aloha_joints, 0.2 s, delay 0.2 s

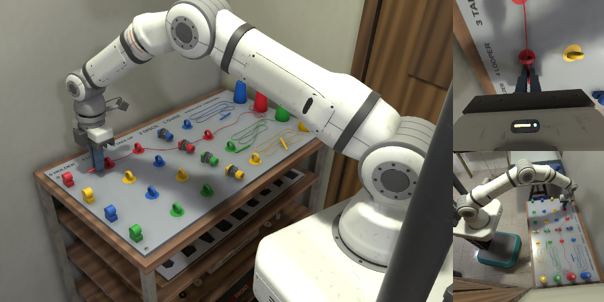R joints -27 64 63 2 53 101, 681 317 20, 0 2 -100, -97 -26 0, 6. Torso joints 500. Base. Camera -237 520 649, 70 -46 -55, -53 -85 2
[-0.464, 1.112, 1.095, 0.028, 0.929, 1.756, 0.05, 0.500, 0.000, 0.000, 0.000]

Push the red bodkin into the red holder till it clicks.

[-0.496, 1.105, 1.072, 0.111, 0.945, 1.732, 0.00, 0.500, 0.000, 0.000, 0.000]
